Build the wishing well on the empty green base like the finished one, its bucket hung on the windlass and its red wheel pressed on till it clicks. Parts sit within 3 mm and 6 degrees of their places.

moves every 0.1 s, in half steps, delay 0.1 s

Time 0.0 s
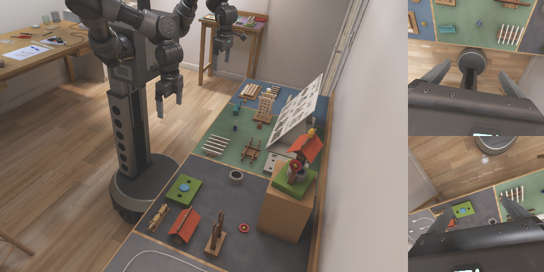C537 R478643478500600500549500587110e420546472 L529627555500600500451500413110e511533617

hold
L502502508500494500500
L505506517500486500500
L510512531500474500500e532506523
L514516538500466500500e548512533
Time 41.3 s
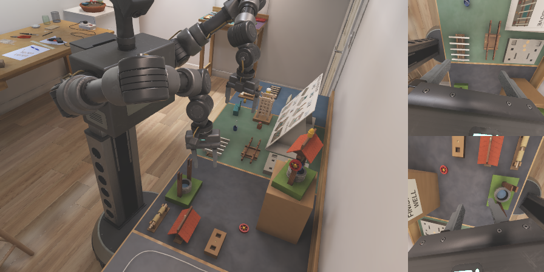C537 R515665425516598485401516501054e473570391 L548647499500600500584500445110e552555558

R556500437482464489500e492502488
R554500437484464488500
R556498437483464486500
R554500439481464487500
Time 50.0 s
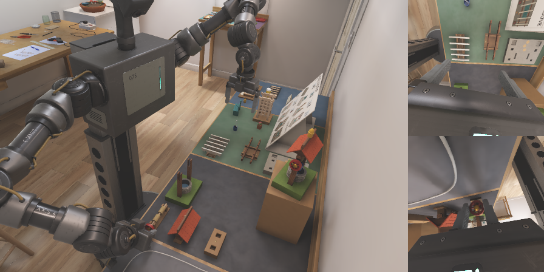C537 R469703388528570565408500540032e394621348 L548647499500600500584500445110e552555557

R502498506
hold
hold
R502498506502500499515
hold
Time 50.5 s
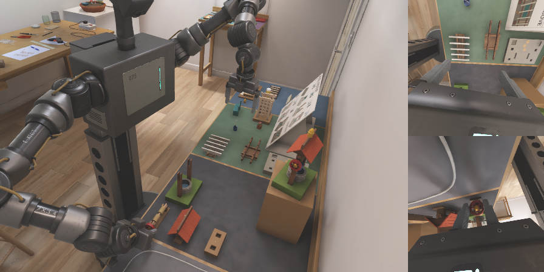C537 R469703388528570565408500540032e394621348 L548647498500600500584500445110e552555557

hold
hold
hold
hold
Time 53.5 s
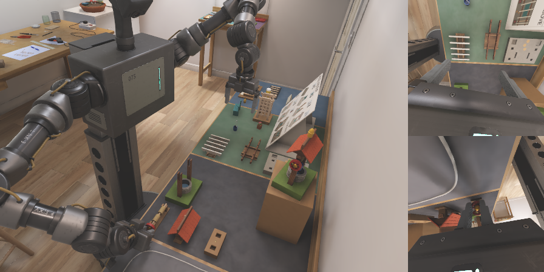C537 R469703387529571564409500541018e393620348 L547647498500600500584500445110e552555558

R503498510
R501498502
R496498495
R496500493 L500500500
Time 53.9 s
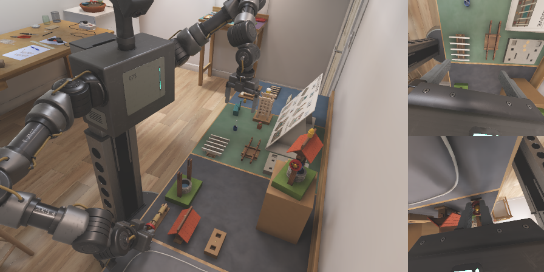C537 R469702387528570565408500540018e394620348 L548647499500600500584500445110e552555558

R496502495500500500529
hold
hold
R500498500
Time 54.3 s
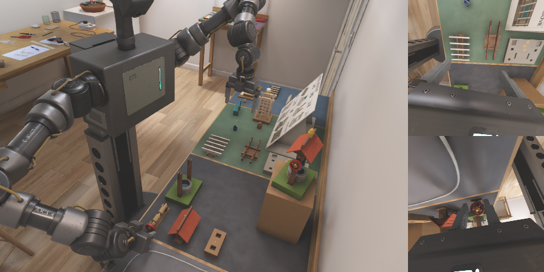C537 R468703386528570566408500539042e393620348 L547647499500600500584500445110e552555558

R503498501
R505500509
R508500518500500500478 L500500500
R507500517
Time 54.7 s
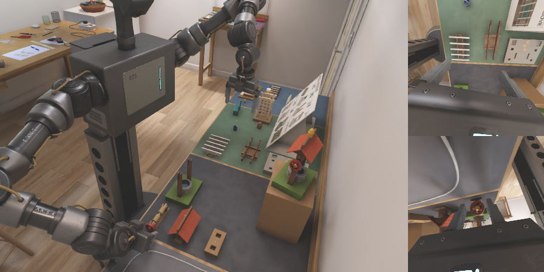C537 R469703387528570565408500540047e393620348 L548647499500600500584500445110e552555557

hold
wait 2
R499500498
R499500496500500500490
R498500494
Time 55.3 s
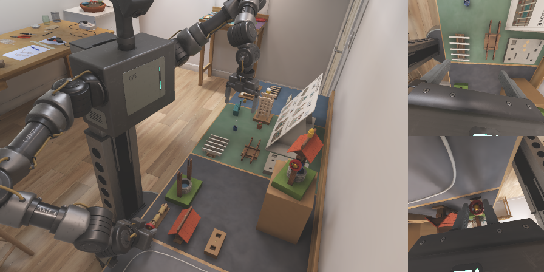C537 R469703388528570565408500539032e394621348 L548647499500600500584500445110e552555557

R498500492
hold
R499500496
hold
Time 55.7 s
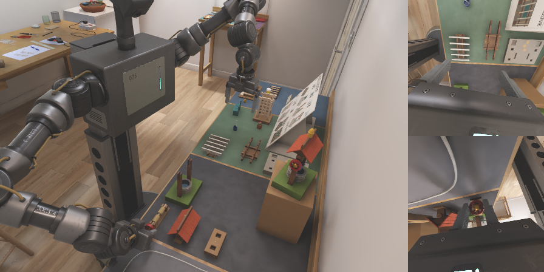C537 R469703387528570566408500539032e394621348 L548647499500600500584500445110e552555557

hold
hold
hold
R499500498
R499500498500502500515
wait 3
R500498500
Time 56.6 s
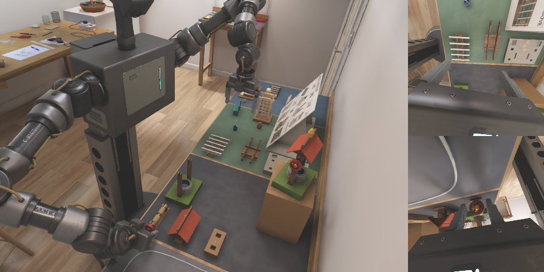C537 R469703387529570565408500540047e393621348 L548647499500600500584500445110e552555557

R496490495
R494478487500500500491
R493456483496500501500
R493438485491500505500
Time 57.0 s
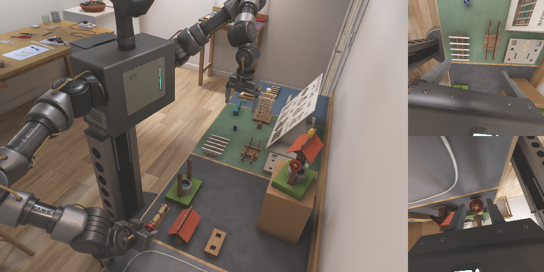C537 R468701386529570565408500540047e392620348 L548647499500600500584500445110e552555557

R496438495482500508500
R502452506471498513500
R508468518465498515500
R513480529463500516500e550464493
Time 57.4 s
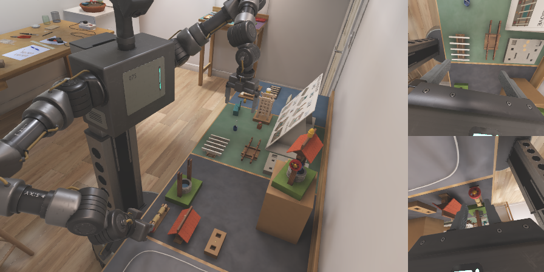C537 R467690385525579556408500540038e390614348 L547647499500600500584500445110e552555557

R516490539466500517500
R518496545466500517500
R521500546465498515500
R521506546463498516500
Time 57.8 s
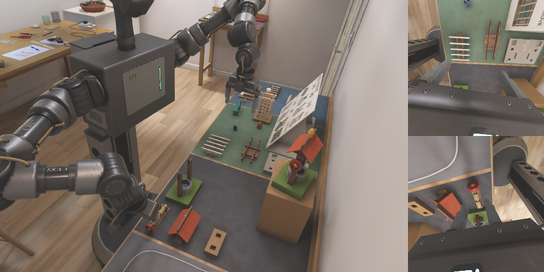C537 R470687391515592535408500540038e404607347 L548647499500600500584500445110e552555557

R519512542463500516500
R516518537465500515500e644470532
R510522524471500513500e623470537
R504522511476500510500e595472535
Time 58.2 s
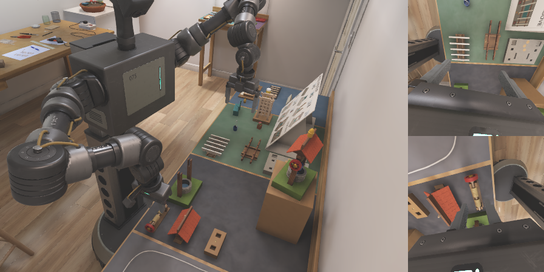C537 R475690400504600508408500539038e437600353 L548647499500600500584500445110e552555557

R501514502487500506500e551484522
Re518490509
R499502498500500500500
hold
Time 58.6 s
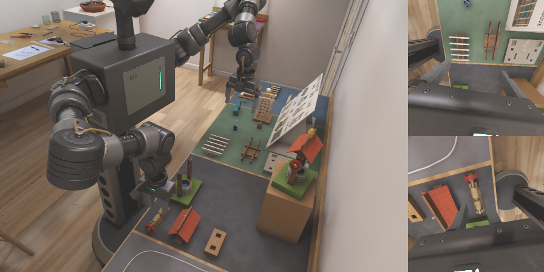C537 R475692401500600500408500540038e443598356 L548647499500600500584500445110e552555557

hold
R499518503
R499536504
R499548503
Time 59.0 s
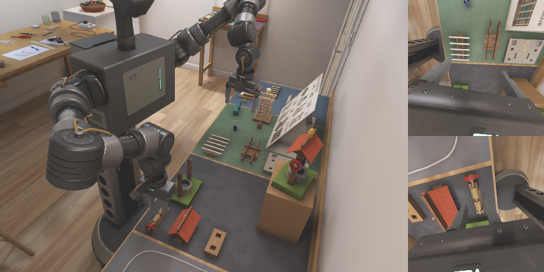C537 R475694401500600500408500539038e444601356 L548647499500600500584500445110e552555557

R500548500
R500538500
R500524500
hold
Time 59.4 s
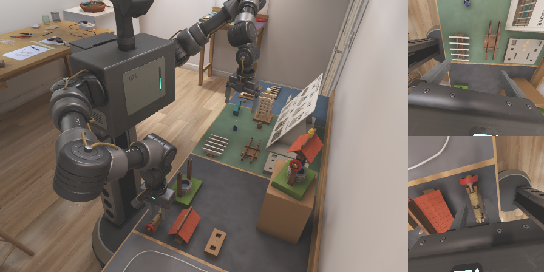C537 R475702401500600500408500539038e445606356 L548647499500600500584500445110e552555558

R500502500
hold
R500500500500502500471
hold
hold
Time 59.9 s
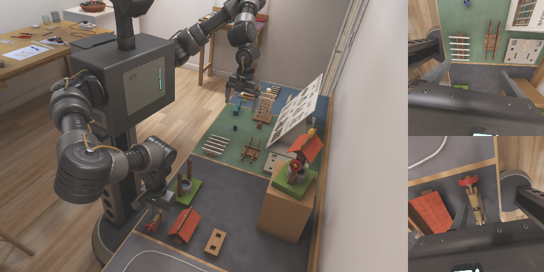C537 R475704401500600500408500540038e445607356 L548647499500600500584500445110e552555557

hold
hold
hold
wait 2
R500476500
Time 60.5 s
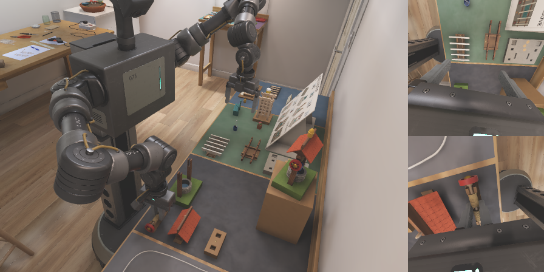C537 R475704401500600500408500540016e445607356 L548647499500600500584500445110e552555557

R500450500
R500418500
R499400503
R501388504e480392517
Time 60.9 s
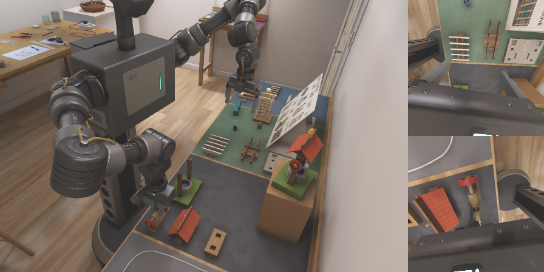C537 R475695401501600500408501540016e444601356 L548647499500600500584500445110e552555557

R505388509499498503500e486380528
R520396529e506394538
R534414554e531422547
R549446577e566448557
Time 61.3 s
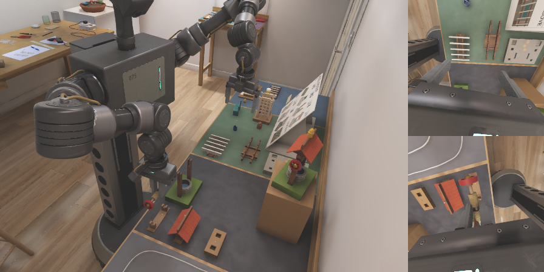C537 R476673404500600500408501540016e441580361 L547647499500600500584500445110e552555557

R560474592e590468566
R564496597e598486572
R561504596e594498573
R550512581e576504562
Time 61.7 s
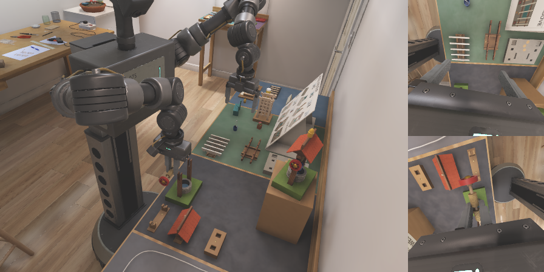C537 R487666421499600499408500539016e457572374 L548647499500600500584500445110e552555557

R537516560
R521514533
hold
hold
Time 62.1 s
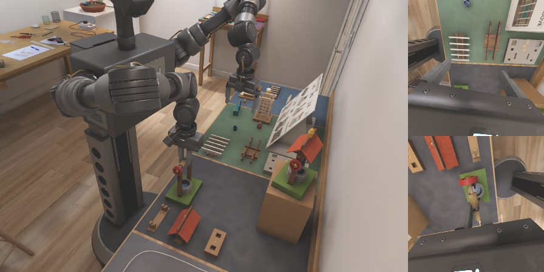C537 R495668434499600499408500539016e470573384 L548647499500600500584500445110e552555557

hold
hold
hold
hold
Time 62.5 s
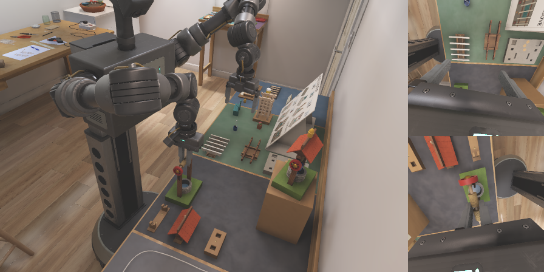C537 R495669434500600500408500539016e470574384 L548647499500600500584500445110e552555557

R497500499
hold
hold
hold
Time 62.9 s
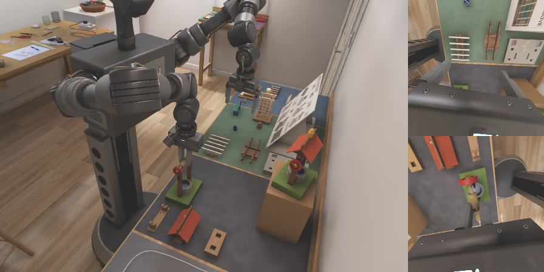C537 R495669434500600500408500539016e470574384 L548647499500600500584500445110e552555557

R500512500
R499526498502502499500
R499532498
R499530498
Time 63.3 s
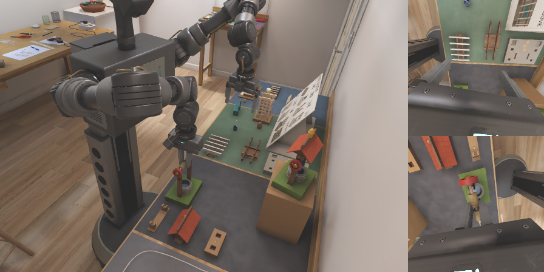C537 R495672433500600500408500540016e471575384 L548647499500600500584500445110e552555557

R500532500
R501538502
R501538502
R500532500
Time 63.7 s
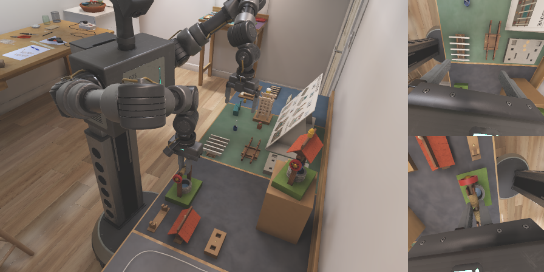C537 R495679433500600500408500540016e473581383 L548647499500600500584500445110e552555557

R499518498499500498500
hold
R498502501
hold
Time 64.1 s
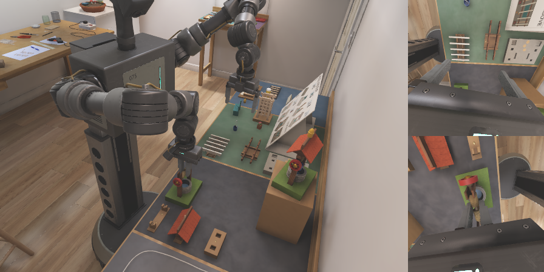C537 R495682433501600500408501540016e474585383 L548647499500600500584500445110e552555557

hold
hold
R499502498500500500521 L504516520497504503460
R500500500 L507534544492508507460
R500490500499498503500 L511554570489514512460e534576596
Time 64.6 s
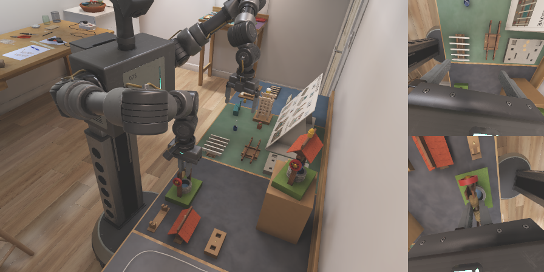C537 R495682433501600500408501540016e474585383 L548648500499600499583500444104e552556559

R503474501 L514566584487516512460e533596613
R502444499501494502500 L515572589486518515468e522610625
R500422494500490500500 L512572591486518515500e506612626
R495416472500478500500 L511570589485518513500e488604623
